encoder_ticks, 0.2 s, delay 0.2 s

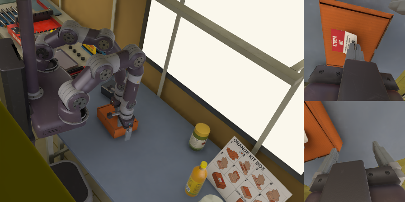R joints -3 45 26 113 0 -5 9, 352 -173 122, 1 0 -100, -10 -100 0, 94. L joints -31 49 32 81 0 16 -54, 400 -18 105, 1 0 -100, -100 -8 -1, 5. Torso joints 769. Base. Camera -300 -1107 1358, 49 58 -65, 84 -52 17
2011,2555,2348,3336,2049,1991,2147,94,1691,2609,2417,2973,2047,2235,1432,5,769,0,0,2048

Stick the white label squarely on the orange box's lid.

2011,2555,2348,3336,2049,1991,2147,94,1685,2630,2423,2963,2047,2219,1437,20,769,0,0,2048
